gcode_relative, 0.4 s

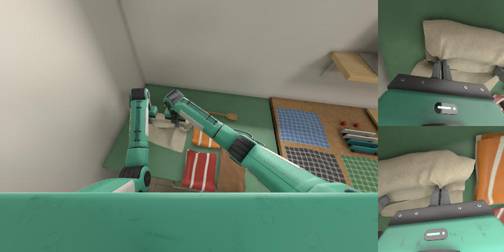R 613 68 816, 3 -1 -100, -19 -98 1, 4. L 639 229 817, 3 -1 -100, -18 -98 0, 4. Base. Head 0 55. Camera 128 1 1504, 57 0 -82, 0 -100 0

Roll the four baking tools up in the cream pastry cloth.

T1 G91 G1 X0.2 Y0.2 Z2.9 A-0.2 B-0.3 C0.0 S5.5
T2 G91 G1 X0.0 Y0.2 Z3.0 A0.0 B0.0 C0.0 S5.5
